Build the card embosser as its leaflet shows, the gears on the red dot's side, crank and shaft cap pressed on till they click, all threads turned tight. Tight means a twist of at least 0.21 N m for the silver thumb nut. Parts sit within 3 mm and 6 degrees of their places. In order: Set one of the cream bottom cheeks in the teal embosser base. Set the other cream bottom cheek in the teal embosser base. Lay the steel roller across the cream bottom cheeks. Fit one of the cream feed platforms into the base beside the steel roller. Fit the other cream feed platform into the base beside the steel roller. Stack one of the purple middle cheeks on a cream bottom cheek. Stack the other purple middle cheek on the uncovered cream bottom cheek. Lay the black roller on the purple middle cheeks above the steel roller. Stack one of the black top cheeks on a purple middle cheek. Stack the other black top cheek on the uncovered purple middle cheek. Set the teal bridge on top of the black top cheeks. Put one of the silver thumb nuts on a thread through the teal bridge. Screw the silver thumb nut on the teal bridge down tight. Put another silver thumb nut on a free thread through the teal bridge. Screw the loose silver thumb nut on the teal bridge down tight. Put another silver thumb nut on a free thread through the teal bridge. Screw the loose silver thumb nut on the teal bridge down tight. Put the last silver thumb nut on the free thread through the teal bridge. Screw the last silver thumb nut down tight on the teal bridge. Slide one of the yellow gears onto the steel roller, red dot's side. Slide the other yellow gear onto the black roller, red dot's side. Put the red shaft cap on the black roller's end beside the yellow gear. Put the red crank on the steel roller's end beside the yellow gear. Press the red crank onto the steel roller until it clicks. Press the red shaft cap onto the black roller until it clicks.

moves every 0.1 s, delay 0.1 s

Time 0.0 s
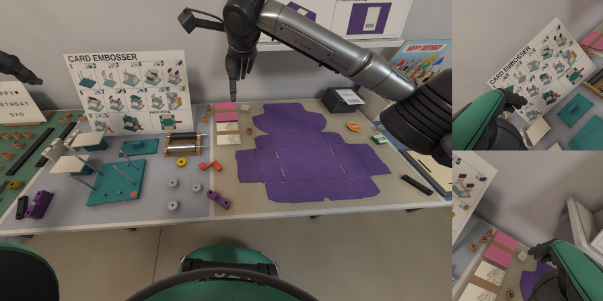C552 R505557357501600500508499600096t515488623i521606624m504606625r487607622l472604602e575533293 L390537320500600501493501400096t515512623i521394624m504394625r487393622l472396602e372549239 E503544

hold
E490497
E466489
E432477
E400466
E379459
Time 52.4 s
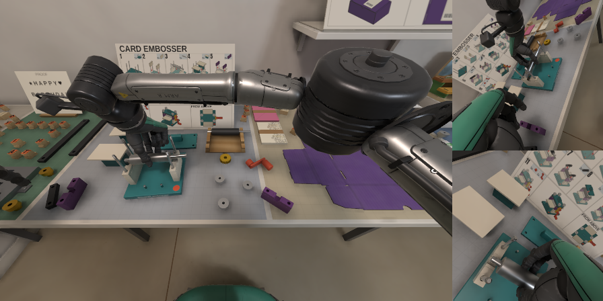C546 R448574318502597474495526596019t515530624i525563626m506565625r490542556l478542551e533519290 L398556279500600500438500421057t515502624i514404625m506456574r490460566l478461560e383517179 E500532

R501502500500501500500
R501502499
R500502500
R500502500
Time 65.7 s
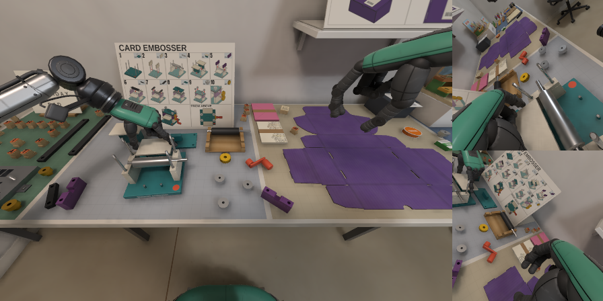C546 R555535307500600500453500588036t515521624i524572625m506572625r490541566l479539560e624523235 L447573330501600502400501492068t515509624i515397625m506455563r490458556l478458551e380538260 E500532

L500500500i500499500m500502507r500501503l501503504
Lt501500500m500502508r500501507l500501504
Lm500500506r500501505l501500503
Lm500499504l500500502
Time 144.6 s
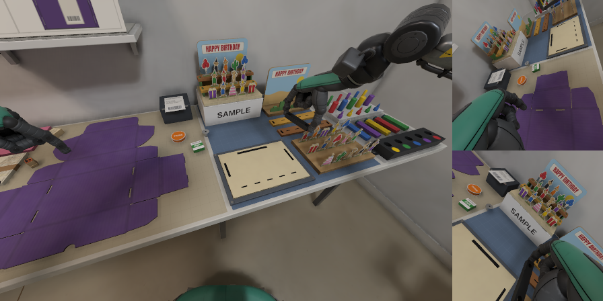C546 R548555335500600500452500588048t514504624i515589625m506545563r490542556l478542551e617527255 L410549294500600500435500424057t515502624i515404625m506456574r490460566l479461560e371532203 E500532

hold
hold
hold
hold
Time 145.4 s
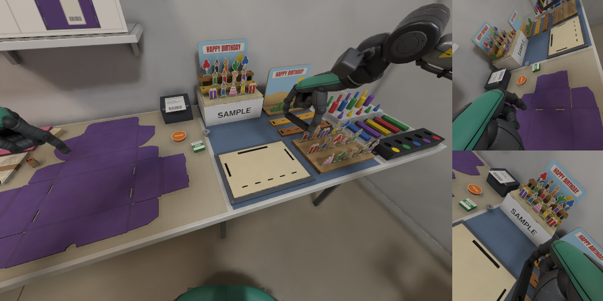C546 R547555335500600500452500588048t514504624i515589625m506545563r490542556l478542551e617527255 L410549294500600500435500424057t515502624i515404625m506456574r490460566l479461560e371532203 E500532

Lt500503500i502496500m499499513
Lt500506500i506493500m499485536
Lt500508499i507492499m500454547
Lt500507499i506495499m501448536
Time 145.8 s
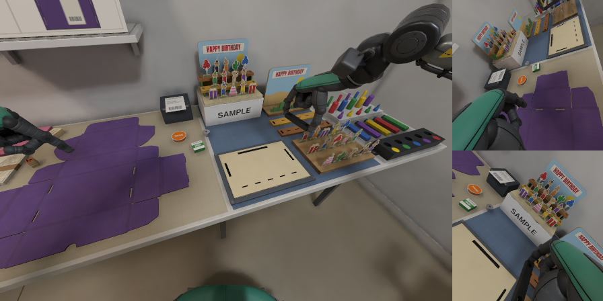C546 R547555335500600500452500588048t514504624i515589625m506545563r490542556l478542551e617527255 L410549294500600500435500424068t515507624i519397625m505451600r490460566l479461560e371532203 E500532

Lm501457514
Lm501475502
hold
hold
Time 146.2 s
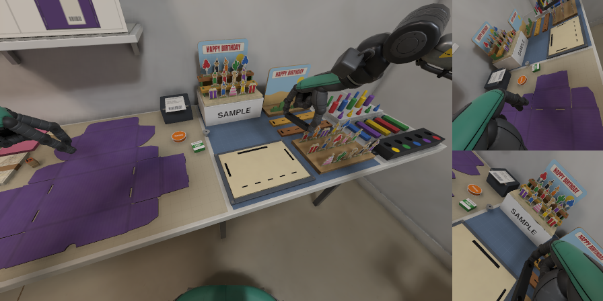C546 R547555335500600500452500588048t514504624i515589625m506545563r490542556l478542551e617527255 L410549294500600500435500424096t515512623i523397625m506397626r490460566l479461560e371532203 E500532

hold
L509503509500494500500t500491501i501503500m500504499
L518507518500487500500t500485501i501509500m500510499
L524509524500483500500t500484501i500509500m500512500
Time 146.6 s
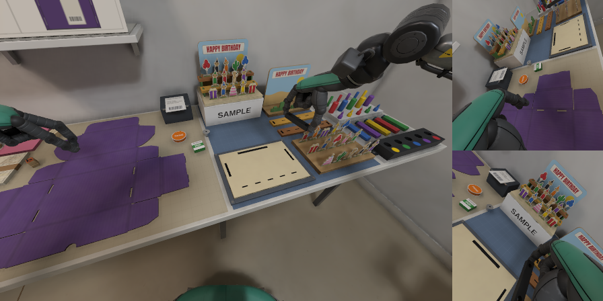C546 R548555335500600500452500588048t514504624i515589625m506545563r490542556l478542551e617527255 L413550296500600500439500420094t515508624i524400626m506397625r490460566l479461560e371531204 E500532

L526510526500482500500t500487500i500506498m500513500
L527510527501481500500t500487500i500507499m500513500
L527511528501481500500t500486500i500511500m500512500
L527510528501481500500t500493500i500513500m500512500
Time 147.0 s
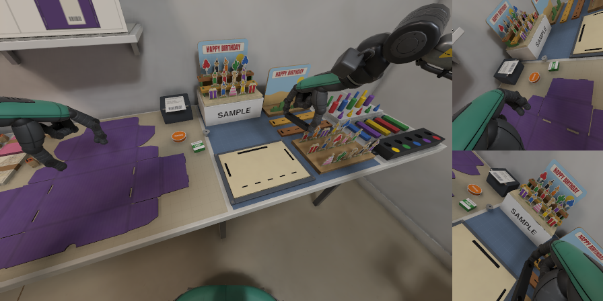C546 R547555335500600500452500588048t514504624i515589625m506545563r490542556l478542551e617527255 L423554307500600500462500408063t515490624i524411625m506413625r490460566l479461560e369528215 E500532

L527510527500481501500t500496500i500512500m500511500
L527510527500481501500t500498500i500505500m500505500
L527510527501481500500i500504500m500504500
L527511527501481500500t500497500
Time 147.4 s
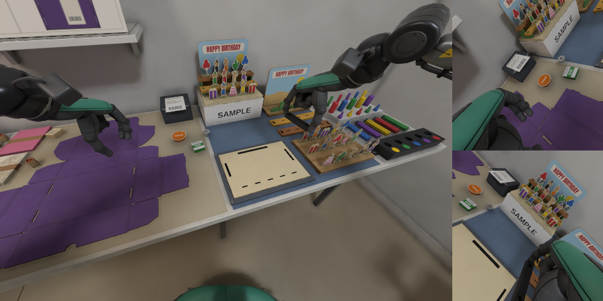C546 R547555335500600500452500588048t514504624i515589625m506545563r490542556l478542551e617527255 L435558318500600499488499401045t515483624i524423625m506424625r490460566l479461560e370527234 E500532

L526510527501481500500t500497500i500503500m500502500e518498551
L526510527500481500500t500499500i500501500e522496550
L527510527500481501500t500496500i500502500m500502500
L527511526500481501500t499500500i500499500m500499500
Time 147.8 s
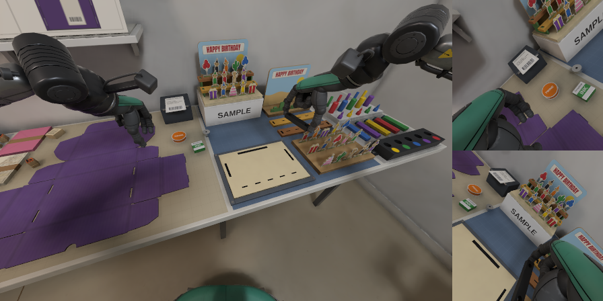C546 R547555335500600500452500588048t514504624i515589625m506545563r490542556l478542551e617527255 L446563329500600499515499401040t515481624i524426625m506426625r490460566l479461560e377527255 E500532

L527511526501481500500i500499500m500499500
L526511526501481500500t500501500i500499500
L526510527500481500500
L527510527500481500500
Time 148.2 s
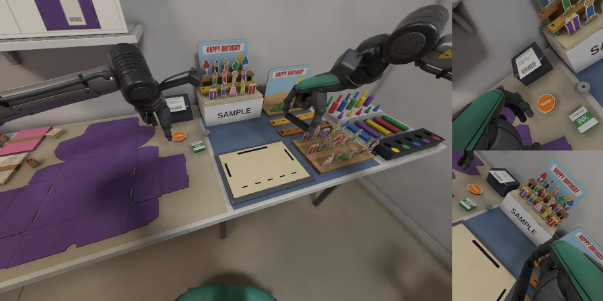C546 R547555335500600500452500588048t514504624i515589625m506545563r490542556l478542551e617527255 L455567339500600500538500408040t515480624i524425625m506426625r490460566l479461560e390528273 E500532

L527510526501481500500
L527511526501481501500
L526510527501482501500e547501524
L526510527500482500500e549501521
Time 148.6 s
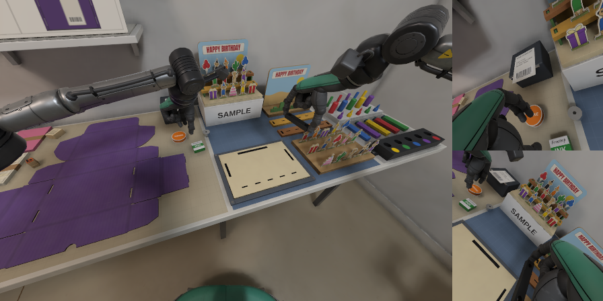C546 R547555335500600500452500588048t514504624i515589625m506545563r490542556l478542551e617527255 L468572351500600499565500424040t515480624i524425625m506426625r490460566l479461560e409529287 E500532

L526509526500482500500e551502517
L524509523500483500500e549503512
L520507519501486500500
L511504511501492500500
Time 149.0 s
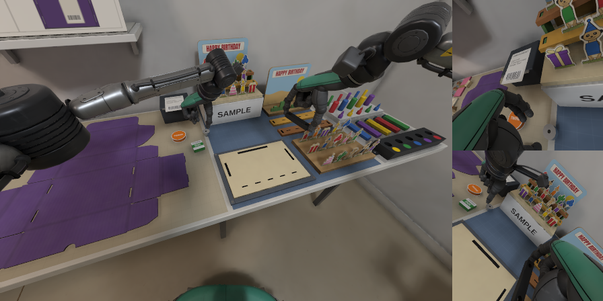C546 R547555335500600500452500588048t514504624i515589625m506545563r490542556l478542551e617527255 L477575360500600499580499440040t515480624i524425625m506426625r490460566l479461560e430529293 E500532

L503501504501497500500
hold
hold
L500511499
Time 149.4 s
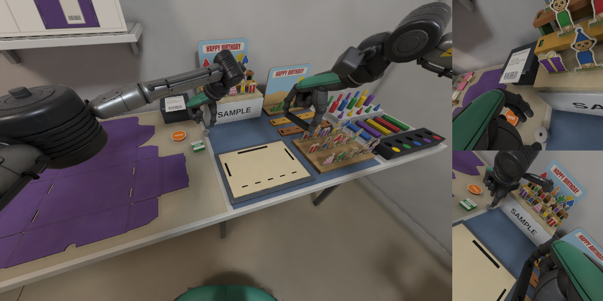C546 R547555335500600500452500588048t514504624i515589625m506545563r490542556l478542551e617527255 L480576364500600500584500446040t515480624i524425625m506426625r490460566l479461560e437530294 E500532

L500522499
L500527499
Rt502522499r500501500 L499523500
L500514500
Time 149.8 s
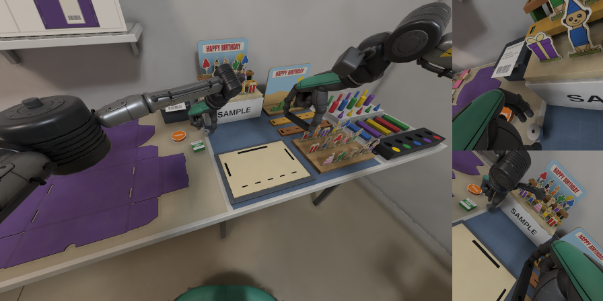C546 R547555335500600500452500588048t514504624i515589625m506545563r490542556l478542551e617527255 L480585363500600500584500446040t515480624i524425625m506426625r490460566l479461560e436534294 E500532

L500505500
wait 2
Lt500497500i500503500m500502500
Lt500495500i500505500m500505500
Li500505500
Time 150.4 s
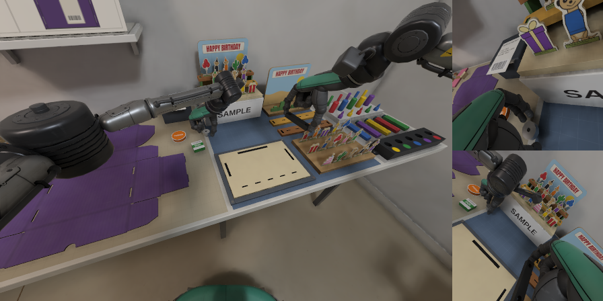C546 R547555335500600500452500588048t515504624i515589625m506545563r490543556l478542551e617527255 L480587363500600500584500446038t515479624i524427625m506427625r490460566l479461560e436536294 E500532

Lt500496500i500505500m500505500
Lt500496500i500505500m500505500
Lt500496500i500505500m500505500
Lt500496500i500505500m500505500
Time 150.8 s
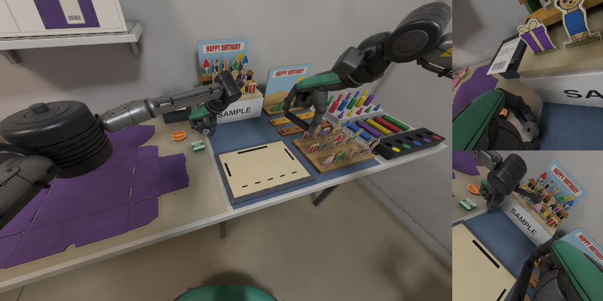C546 R547555335500600500452500588048t515504624i515589625m506545563r490543556l478542551e617527255 L480587363500600500584500446026t515474624i524433625m506433625r490460566l479461560e436536294 E500532

Lt500496500i500505500m500505500
Lt500501500i500505500m500499500
Li500503500m500499500
Lt500492498i499502499m500504498l500500499
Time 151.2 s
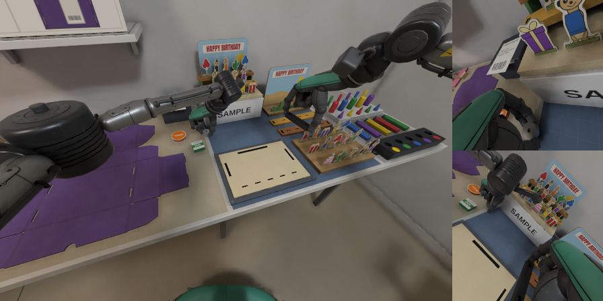C546 R547555335500600500452500588048t515504624i515589625m506545563r490543556l478542551e617527255 L480587363500600500584500446022t515474625i524438626m506435626r490460566l479461560e436536294 E500532

Lt501484496i499504498m500507498r500500497l500500497
Lt501488497i499503498m500505498l501500497
Lt501488497i499505498m500506498r500500497
Lt501488497r500500497l501499498
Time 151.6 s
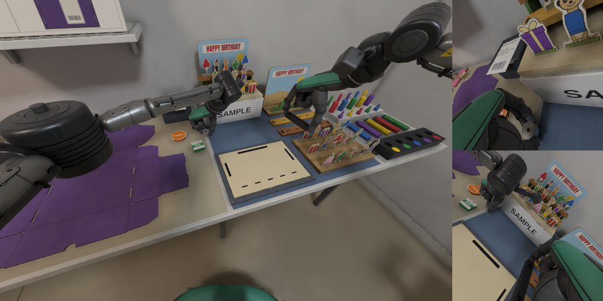C546 R547555335500600500452500588048t515504624i515589625m506545563r490543556l478542551e617527255 L480587363500600500584500446020t515471624i524438625m507436625r490460563l479461557e436536294 E500532

Li499506499m499507498r500500497l501500498
Lr500500497l500500498
L500497500r500500497l500500498
L500485499
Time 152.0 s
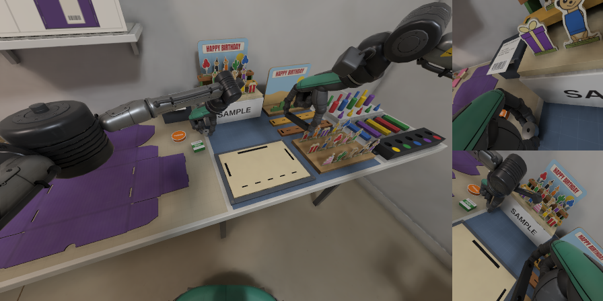C546 R547555335500600500452500588048t515504624i515589625m506545563r490543556l478542551e617527255 L480587363500600500584500446019t516471624i523438625m506436625r491460560l479461555e436536294 E500532

L499472499500502500500r500499497l500499498
Rt500522499 L497465496500508500500e486482499
L495467492500514500500e476482497
L491471487500517500500r499499499l500499499e467485494
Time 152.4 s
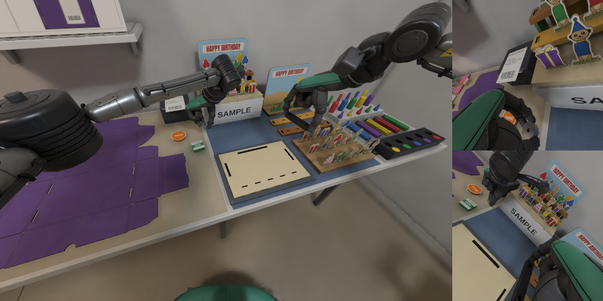C546 R547555335500600500452500588048t515504624i515589625m506545563r490543556l478542551e617527255 L479576362500600500580500440019t516471624i523438626m506436625r491459557l479460552e434531294 E500532

L487476483500519500500
L485479479500519499500t500487496m500507497r499499499l500499499
L483480476500519499500t500485496i499507498m500508497r500498499
L481482473500519500500t501483495
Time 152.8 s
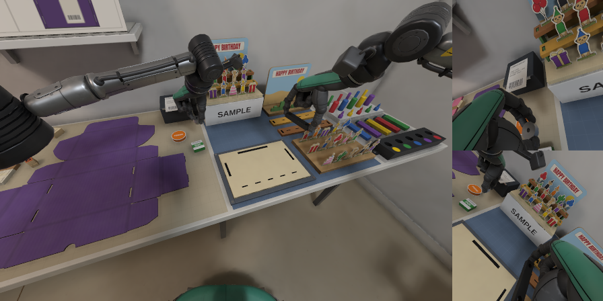C546 R547555335500600500452500588048t514504624i515589625m506545563r490543556l478542551e617527255 L474566355500600501561500421019t515471624i523438626m506436625r490458556l478458551e419526291 E500532

L480482471500520500500i499508497m500509496
L480482470499520500500
L479481471499520500500e463493473
L479482471499519500500e464494470
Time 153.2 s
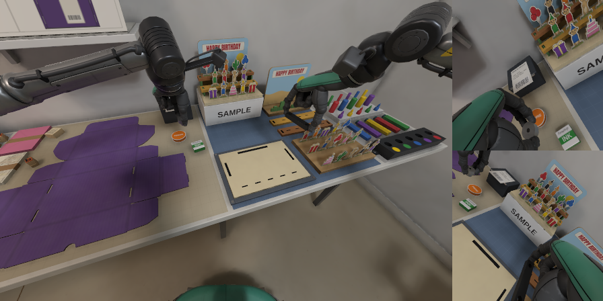C546 R547555335500600500452500588048t514504624i515589625m506545563r490543556l478542551e617527255 L466559343500600501536501407019t515471624i523439625m506436625r490457556l478458551e401525282 E500532

L480482471500519500500e466496468
L480482471499520500500
L481480472499520500500
L481479473499519499500
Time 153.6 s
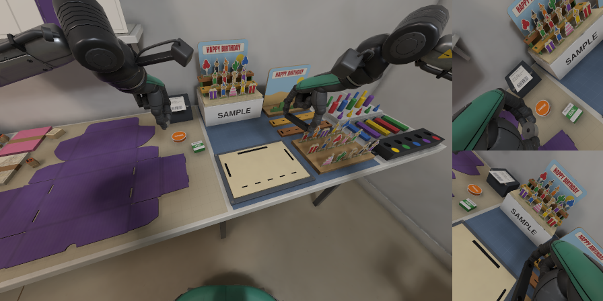C546 R547555335500600500452500588048t514504624i515589625m506545563r490543556l478542551e617527255 L457552331500600500509500400019t515471624i523439625m506436625r490457556l478458551e387524269 E500532

L482480474500519499500
L482480474500520499500
L482480475499520500500
L482479475499519500500
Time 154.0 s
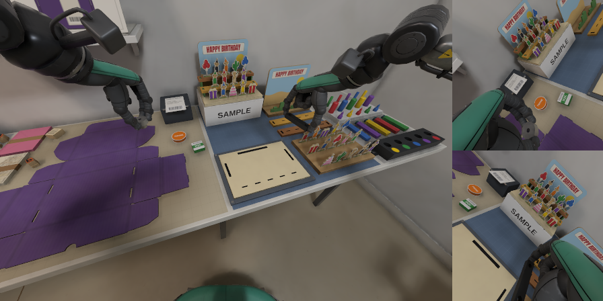C546 R547555335500600500452500588048t514504624i515589625m506545563r490543556l478542551e617527255 L450544320500600501481501402019t515471624i523439625m506437625r490457556l478458551e377524255 E500532

L482480474500519500500
L483482475500518500500
L485485478499515500500
L491491487499509499500
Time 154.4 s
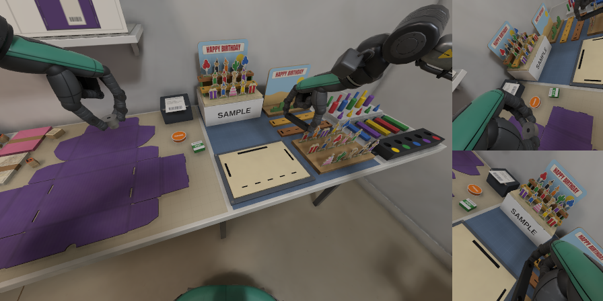C546 R548555335500600500452500588048t514504624i515589625m506545563r490543556l478542551e617527255 L442537310500600501456501410019t515471624i523439625m506437625r490457556l478458551e372524241 E500532

hold
hold
L500500501
hold
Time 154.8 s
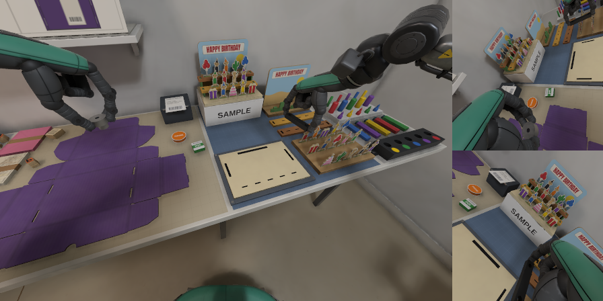C546 R547555335500600500452500588048t514504624i515589625m506545563r490543556l478542551e617527255 L441535308501600500451500413019t515471624i523439625m506437625r490457556l478458551e370524237 E500532

hold
B500501500
B499504501
B498508502
B497512503
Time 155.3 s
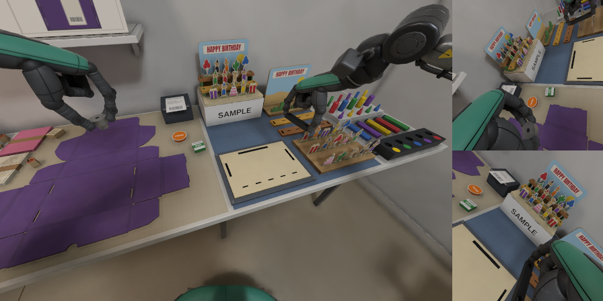C546 R547556335500600500452500588048t514504624i515589625m506545563r490543556l478542551e617527255 L441535308500600500451500413019t515471624i523439625m506437625r490457556l478458551e370524238 E500532

B495516504
B494521505
B493525506
B493529507
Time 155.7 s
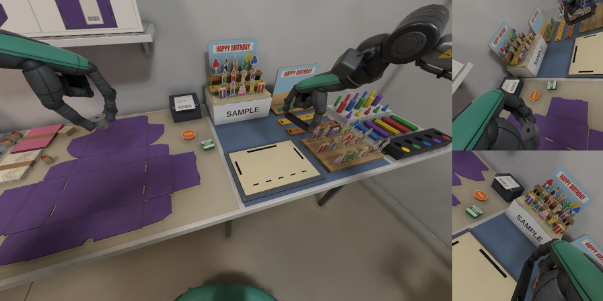C546 R547555335500600500452500588048t514504624i515589625m506545563r490543556l478542551e618527255 L441535308500600500451500413019t515471624i523439625m506437625r490457556l478458551e372524238 E500532

B491532508
B490536509
B489539510
B488543510
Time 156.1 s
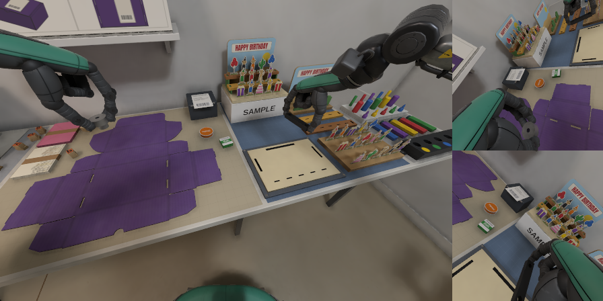C546 R547556335500600500452500588048t514504624i515589625m506545563r490543556l478542551e617527255 L441535308500600500451500413019t515471624i523439625m506437625r490457556l478458551e370524237 E500532

B487546511
B487549512
B486551513
B485553513
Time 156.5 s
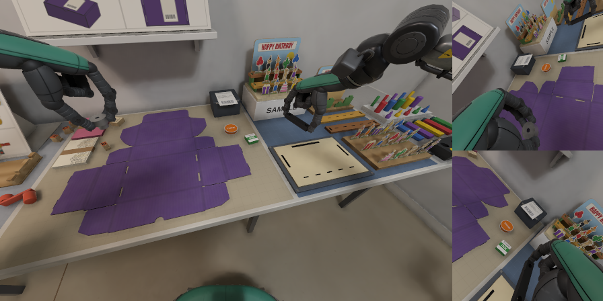C546 R547555335500600500452500588048t514504624i515589625m506545563r490543556l478542551e617527255 L441535308501600500451500413019t515471624i523439625m506437625r490457556l478458551e370524238 E500532

B485555514
B484557514
B484559514
B483560514
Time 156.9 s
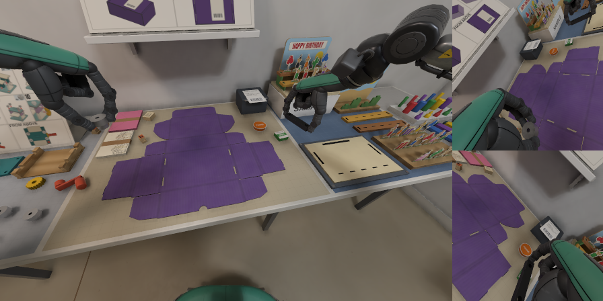C546 R547555335500600500452500588048t514504624i515589625m506545563r490543556l478542551e620527255 L441535308501600500451500413019t515471624i523439625m506437625r490457556l478458551e374524239 E500532

B483561515
B483561515
B483561515
B483561515
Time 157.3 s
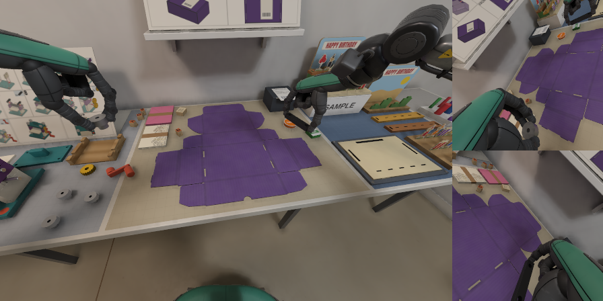C546 R547555335500600500452500588048t514504624i515589625m506545563r490543556l478542551e620527255 L441535308501600500451500413019t515471624i523439625m506437625r490457556l478458551e374524239 E500532

Rt502522499 B483561516
B483561515
B483560515
Lt500483495i499506498 B484559514
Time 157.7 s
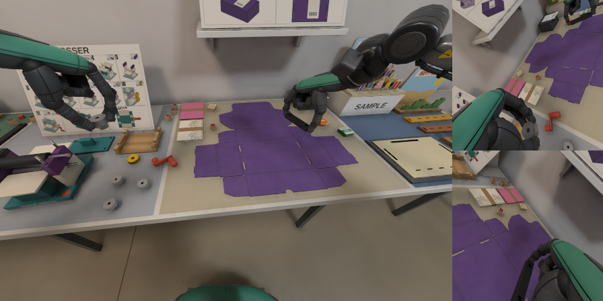C546 R547555335500600500452500588048t515504624i515589625m506545563r490543556l478542551e620527255 L441535308501600500451500413019t515471624i523439625m506437625r490457556l478458551e374524239 E500532

B484557514
B485555513
B485553513
B486550513
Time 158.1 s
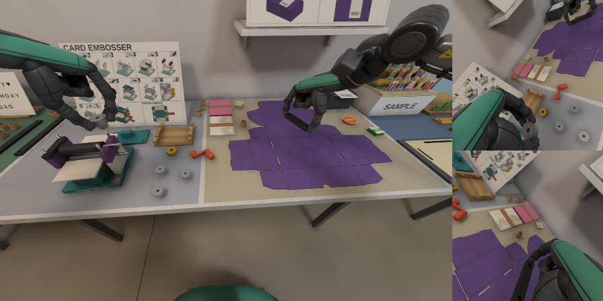C546 R548555335500600500452500588048t515504624i515589625m506545563r490543556l478542551e620527255 L441535308501600500451500413019t515471624i524439625m506436625r490457556l478458551e374524239 E500532

B486548512
B488545511
B489542510
B490539510
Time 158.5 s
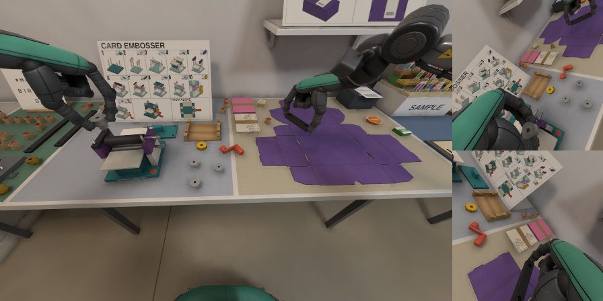C546 R548555335500600500452500588048t515504624i515589625m506545563r490543556l478542551e620527255 L441535308501600500451500413019t515471624i524439625m506436625r490457556l478458551e373524239 E500532

B490536509
B491532508
B492527507
B493524506
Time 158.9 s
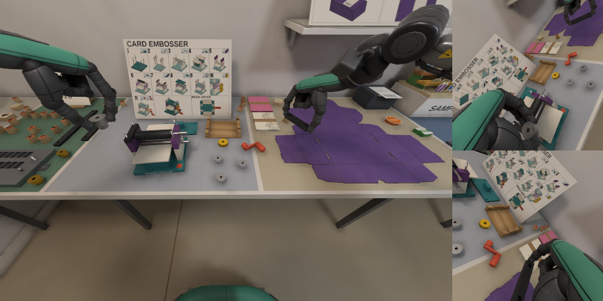C546 R548555335500600500452500588048t515504624i515589625m506545563r490543556l478542551e619527255 L441535308501600500451500413019t515471624i524439625m506436625r490457556l478458551e373524238 E500532

B495520505
B496516503
B497511503
B498507502
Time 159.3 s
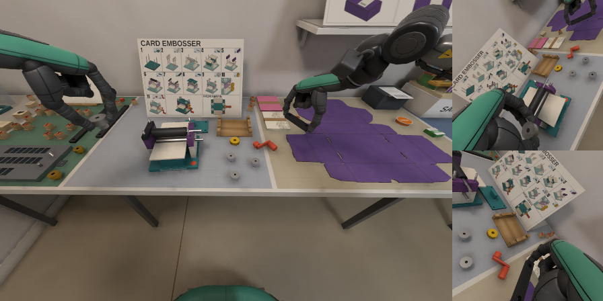C546 R548555335500600500452500588048t515504624i515589625m506545563r490543556l478542551e618527255 L441535308501600500451500413019t515471624i524439625m506436625r490457556l478458551e372524238 E500532

hold
hold
hold
L492505507500501500500
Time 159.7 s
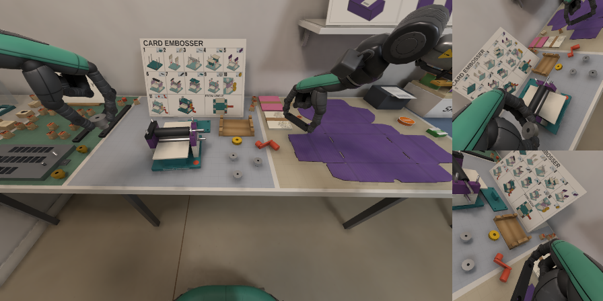C546 R547555335500600500452500588048t515504624i515589625m506545563r490543556l478542551e617527255 L441535308501600500451500413019t515471624i524439625m506436625r490457556l478458551e370524238 E500532

L483511516500503500500
L474518524500504500500
L469522529500504500500
Rt500522499 L466524532500505500500
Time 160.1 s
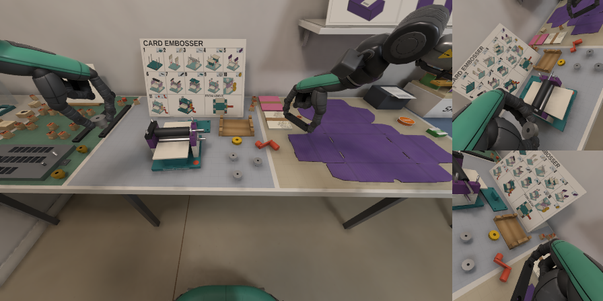C546 R547555335500600500452500588048t515504624i515589625m506545563r490543556l478542551e617527255 L433541316501600500448500415019t515471624i524439625m506436625r490457556l478458551e370525237 E500532

L466524532500505500500
L467523532501505501500
L468522530501505501500
L474518525501504500500
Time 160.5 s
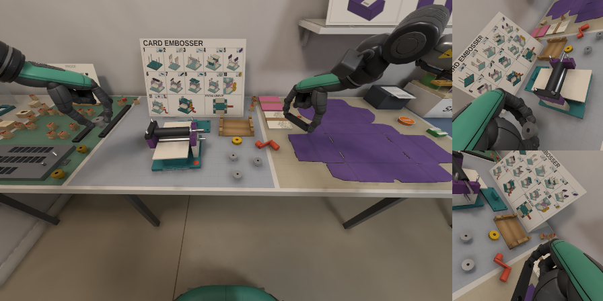C546 R547555335500600500452500588048t514504624i515589625m506545563r490543556l478542551e617527255 L419550329500600500442500419019t515471624i524439625m506436625r490457556l478458551e370527238 E500532

L481514518500503500500
L490507510
L497502503
hold
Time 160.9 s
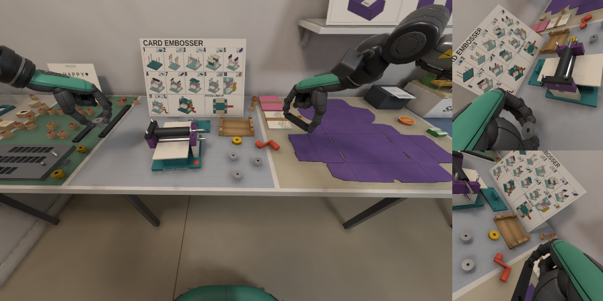C546 R548555335500600500452500588048t514504624i515589625m506545563r490543556l478542551e617527255 L413555336500600499439499421019t515471624i524439625m506436625r490457556l478458551e372529242 E500532

hold
hold
hold
B501504499
B503512496
